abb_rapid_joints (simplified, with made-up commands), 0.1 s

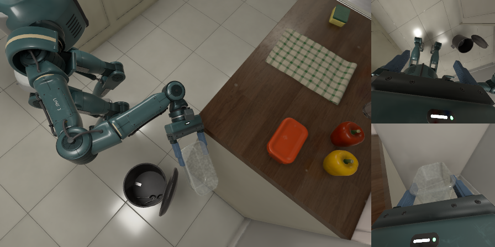R joints 98 76 -98 103 -155 106 80, 453 -595 955, 15 -91 -38, -92 -27 29, 81. L joints 158 -3 -121 60 -17 105 -127, 351 -29 1201, 0 0 -100, 0 -100 0, 110. Torso joints 254. Camera 349 -708 1595, 15 33 -93, 97 -21 8
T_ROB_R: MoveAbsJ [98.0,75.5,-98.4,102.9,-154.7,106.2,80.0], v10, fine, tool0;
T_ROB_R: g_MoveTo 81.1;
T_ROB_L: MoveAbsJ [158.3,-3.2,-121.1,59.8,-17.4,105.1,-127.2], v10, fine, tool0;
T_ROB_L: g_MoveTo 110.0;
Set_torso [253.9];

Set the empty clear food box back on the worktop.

T_ROB_R: MoveAbsJ [103.7,70.2,-100.3,99.9,-154.8,105.4,84.5], v400, fine, tool0;
T_ROB_R: g_MoveTo 76.7;
T_ROB_L: MoveAbsJ [158.3,-3.3,-121.1,59.4,-17.4,105.4,-127.2], v20, fine, tool0;
Set_torso [252.4];
